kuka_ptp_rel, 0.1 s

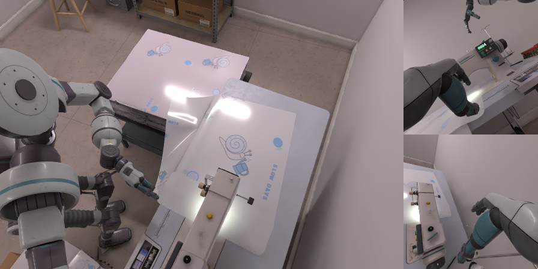R joints 15 77 70 111 89 -108 10, 442 -626 498, 1 0 -100, 100 0 1, 119, tips 21 -14 152, 30 130 154, 6 130 155. L joints 54 35 -82 139 -37 -41 61, 383 -187 75, 45 -60 -66, -38 54 -75, 39, tips 21 -18 153, 22 -98 154, 8 -55 93. Torso joints 387. Camera 486 -628 1303, 14 46 -88, 94 -34 -2

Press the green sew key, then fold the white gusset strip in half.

R: PTP_REL {A1 0.01, A2 0.02, A3 0.00, A4 -0.07, A5 0.00, A6 0.01, A7 -0.04}
L: PTP_REL {A1 -2.50, A2 1.20, A3 1.27, A4 -0.47, A5 -3.69, A6 0.75, A7 2.15}
